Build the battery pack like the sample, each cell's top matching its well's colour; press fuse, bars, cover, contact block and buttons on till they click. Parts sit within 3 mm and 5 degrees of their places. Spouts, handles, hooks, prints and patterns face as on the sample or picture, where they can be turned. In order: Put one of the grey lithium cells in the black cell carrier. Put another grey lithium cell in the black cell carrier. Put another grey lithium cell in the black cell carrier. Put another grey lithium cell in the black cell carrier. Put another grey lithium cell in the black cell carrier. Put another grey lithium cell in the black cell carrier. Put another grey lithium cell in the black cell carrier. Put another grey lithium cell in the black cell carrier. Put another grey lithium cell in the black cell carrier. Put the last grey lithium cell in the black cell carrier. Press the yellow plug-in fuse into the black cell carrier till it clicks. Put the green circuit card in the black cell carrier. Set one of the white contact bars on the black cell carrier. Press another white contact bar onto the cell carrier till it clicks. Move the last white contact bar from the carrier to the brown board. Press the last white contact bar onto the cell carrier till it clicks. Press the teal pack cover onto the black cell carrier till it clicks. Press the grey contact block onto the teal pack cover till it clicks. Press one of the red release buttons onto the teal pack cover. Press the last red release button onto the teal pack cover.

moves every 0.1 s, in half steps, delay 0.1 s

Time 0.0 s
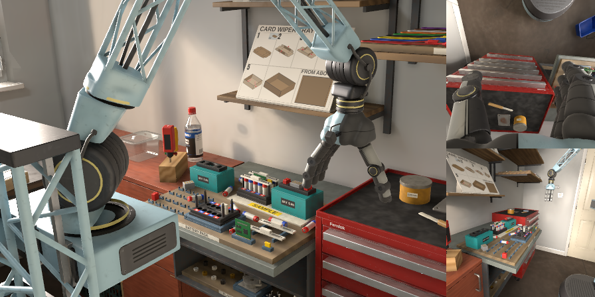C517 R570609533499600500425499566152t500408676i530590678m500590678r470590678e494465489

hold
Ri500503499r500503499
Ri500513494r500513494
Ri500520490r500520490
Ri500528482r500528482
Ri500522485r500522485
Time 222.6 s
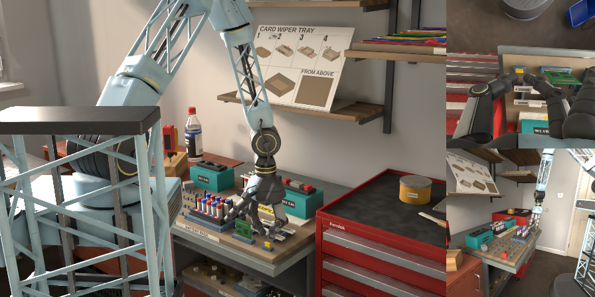C517 R527668593500600500428500569009t500483675i530625657m500515678r470622659e494487586

R502520501
R500514500
hold
hold
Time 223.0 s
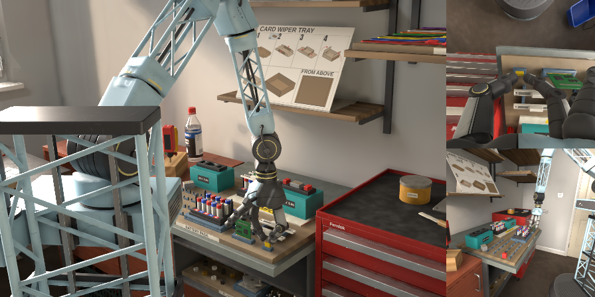C517 R528672594499600500428500569009t500483675i530625657m500515678r470622659e498490586

hold
Rt500502500m500497500r500503497
Rt500504500m500496500
Rm500496500
Rt500504500m500496500
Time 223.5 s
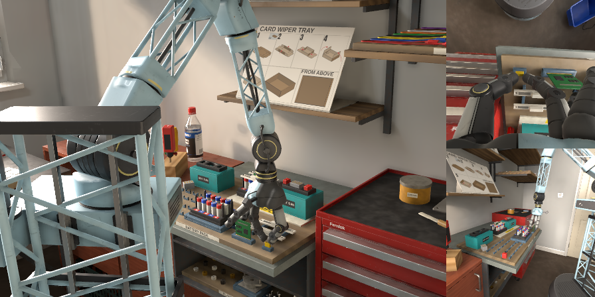C517 R528672594500600500428500569005t500485675i530625657m500513678r470621660e499490586

Rt500504500m500496500
Rt500504500m500496500
Rt500504500m500496500
Rt500507497i500497502m500487495r500502498
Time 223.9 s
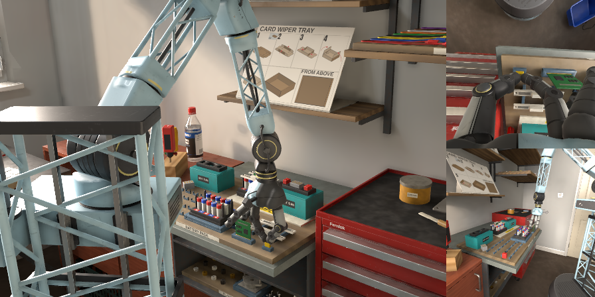C517 R528671594500600500428500569000t500488676i530625657m500509678r470621660e499490586

Rt500516492i500493506m500474486r500498501
Rt500523488i500493506m500465479r500495504
Ri500492506r500493505
Ri500492506r500495504
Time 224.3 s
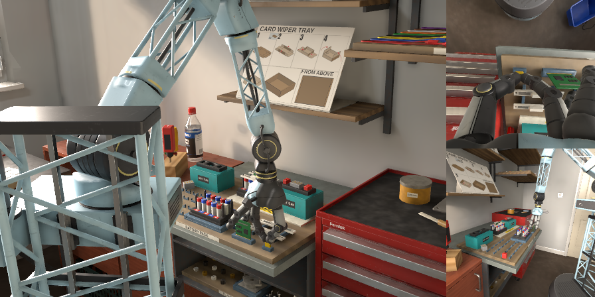C517 R528671594500600500428500569000t500489676i530618662m500508678r470615666e499490586

Ri500492506r500497502
R500486500i500492505r500499500
R497458501i500492505r500499501
R489436511i500492505r500496502
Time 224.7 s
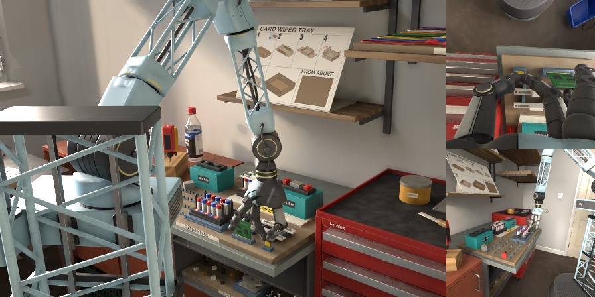C517 R528669594499600500428500569000t500489676i530609669m500508678r470608670e498489586

R481430525i500492505r500494503
R470438546500498500500i500492504r500496502
R459450570r500495503e421472509
R448464587498500499500r500494503e428484518
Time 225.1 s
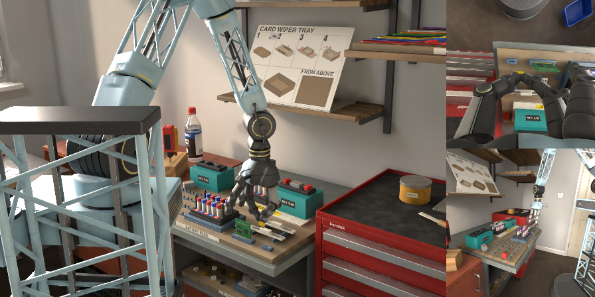C517 R523655601500600501427499568000t500489676i530599675m500508678r470603672e482480585

R442478595i500496501r500495502
R437492597499500497500
R434500598i500498501r500497501
R436504593498502499500
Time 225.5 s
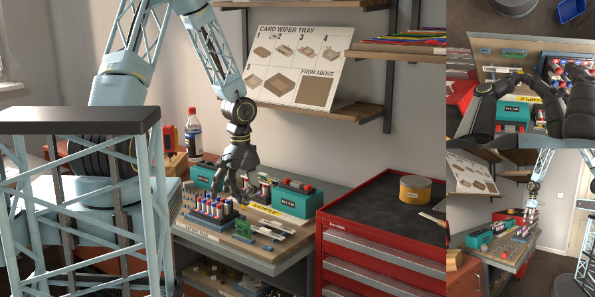C517 R510651621501600499427501569000t500489676i530594676m500508678r470598675e466479591

R445506583
R455508568
R466510551503500499500e466518525
R479506530e476512516
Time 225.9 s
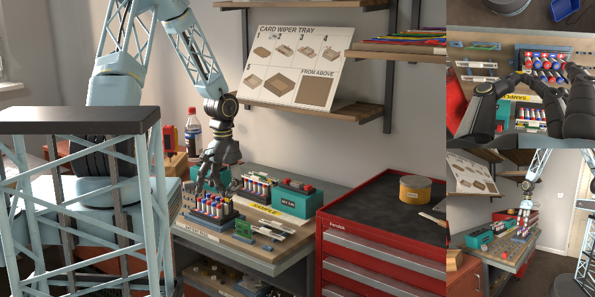C517 R499653637501600498428502569000t500489676i530595676m500508678r470596676e454483599

R490504513e491504505
Re503500499
hold
hold
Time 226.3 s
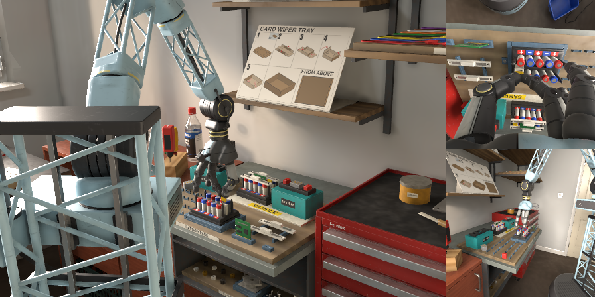C517 R497654640502600499428502569000t500489676i530595676m500508678r470596676e450485602

hold
hold
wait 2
R502502501497500501500
hold
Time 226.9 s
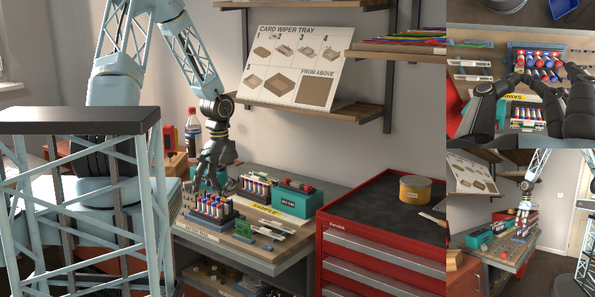C517 R497654640502600499428502569000t500489676i530595676m500508678r470596676e451485601

hold
R500502500
R500504500
R499508502
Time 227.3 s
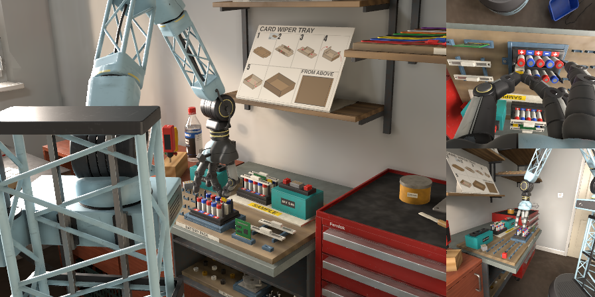C517 R497654640501600498428502569000t500489676i530595676m500508678r470596676e450486602

R500510500
R500514500
R500518500
R500524500
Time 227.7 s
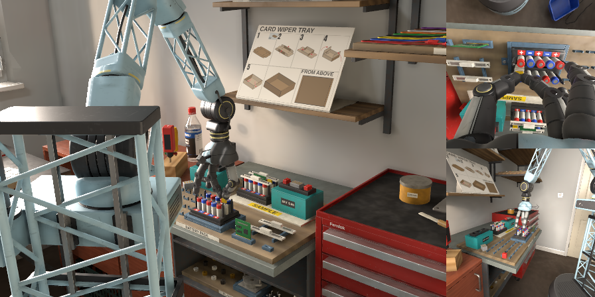C517 R497655640501600498428502569000t500489676i530595676m500508678r470596676e451486603

R498526499
R500522500
hold
R500516500
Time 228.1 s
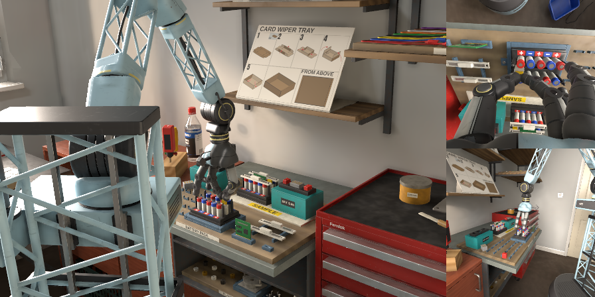C517 R497657640502600498428502569000t500489676i530595676m500508678r470596676e452487604

R500510500
R500504500
R500500500
R501498498
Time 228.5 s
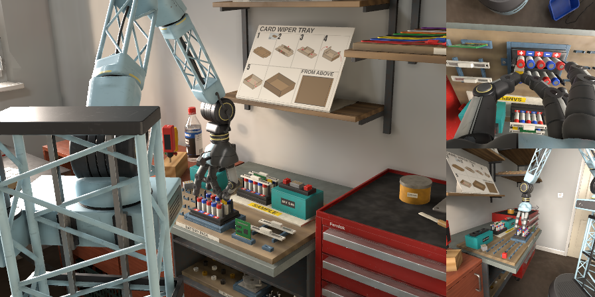C517 R497657640502600498428502569000t500489676i530595676m500508678r470596676e452487603

hold
hold
hold
Rt500520489i500503499m500469481r500502499
Rt500510494i500514492m500483490r500513493
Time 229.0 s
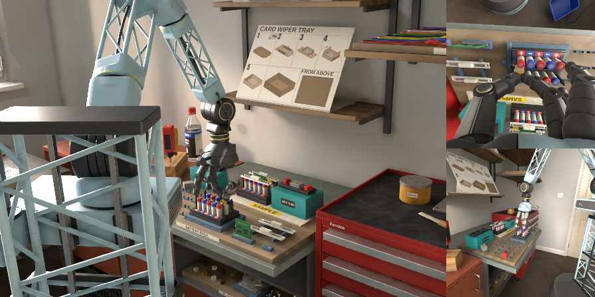C517 R497656640501600498428502569000t500489676i530595676m500508678r470596676e452487603

Rt500497499i500524486m500501498r500517491
Rt500492500i500522486m500508500r500521487
Rt500492501i500516489m500509501r500517488
Rt500494501i500507494m500507501r500512491
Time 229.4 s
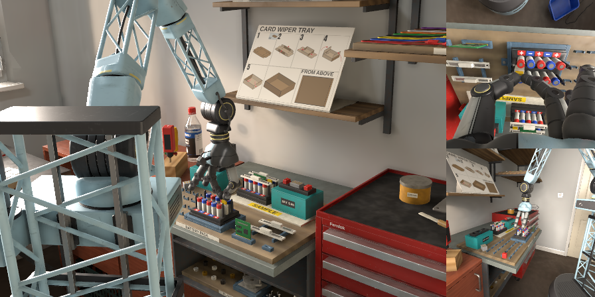C517 R497656640501600498428502569003t500485675i530618663m500512677r470615665e452487603

Rr500507494
Ri500505496
R500486500500498500500i500504496
R501460498500496500500i500503497r500502498
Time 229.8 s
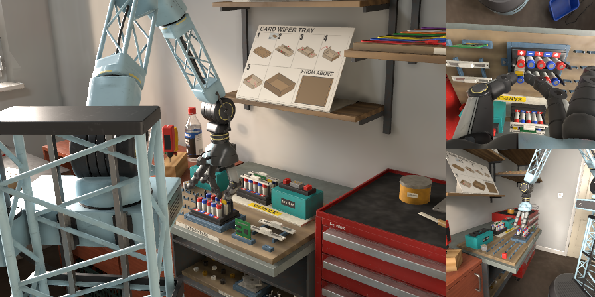C517 R497656640501600498428502569012t500481676i530623659m500517678r470623658e452487603

R502446490500488500500t500499500m500501500
R506452481500476500500
R511472474500462500500
R515490467499450502500r500503497e531480472
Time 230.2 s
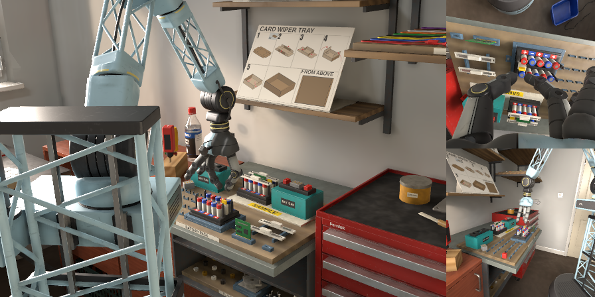C517 R498646637502600499419502559013t500481676i530625657m500517678r470623659e451480596

R518504462499444502500
R519512458500440500500
R519516458500440500500
R518520456499440502500
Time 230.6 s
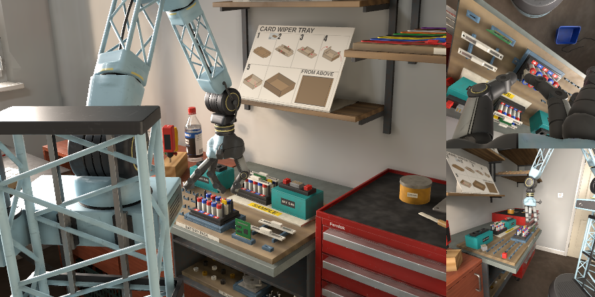C517 R501647629501600499402502520013t500480676i530625657m500517678r470623659e460477590

R517522457499438502500
R517524457499438502500
R519524458500440500500
R517524457500440500500e553508481
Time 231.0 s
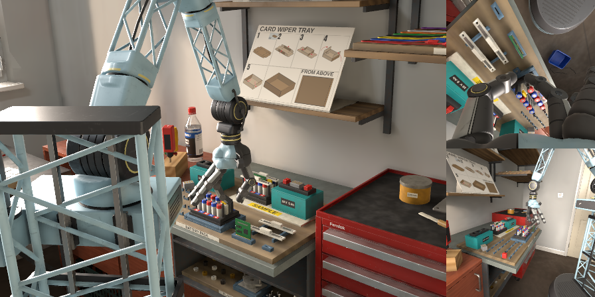C517 R505652620500600499403500474013t500480676i530625657m500517678r470622659e473477586

R517522459499442502500
R517520464499448502500e561508473
R515518469500458500500e557508471
R511512479502468501500
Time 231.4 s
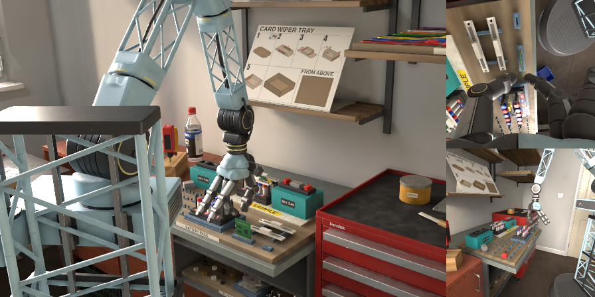C517 R509657612500600499422499437013t500480676i530625657m500517678r470622659e485478581

R505508487502480501500
R500504494500492500500
hold
hold
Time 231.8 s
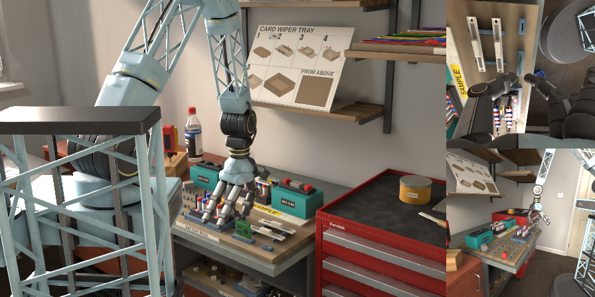C517 R510659609500600500431500428013t500480676i530625657m500517678r470622659e491479578

hold
hold
R503510499499500502500
R503520499e524516505
R503526499e525520508
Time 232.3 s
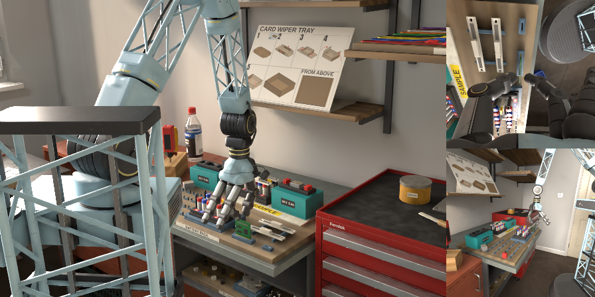C517 R510659609499600499431499428013t500480676i530625657m500517678r470622659e492480578

R500524500t500502500m500499500r500502498e520518510
R498516499t500505500m500495500e512512507
R500506500e508506501
R500502500t500505500m500495500e508502497
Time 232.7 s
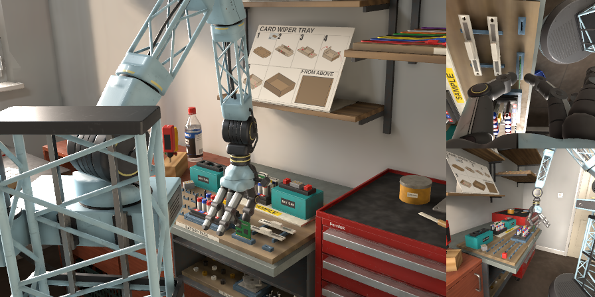C517 R510664609499600499431499428011t500482676i530625657m500516678r470622660e496484580

Rt500505500m500495500
Rt500505500m500495500
Rt500505500m500495500
Rt500502499i500499501m500496498
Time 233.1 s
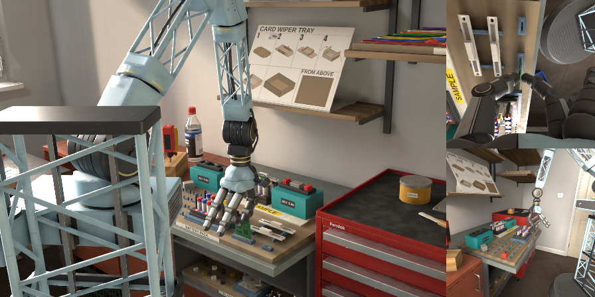C517 R510665609499600499431499428000t500487676i530625657m500511678r470621660e497484580

Rt500506497i500495505m500490495r500500499
R500494500t500510495i500493506m500484492r500496503
R497468503i500493506m500484492r500493506e498478469
R493438508t500511495i500492506m500483492r500494505e494460439
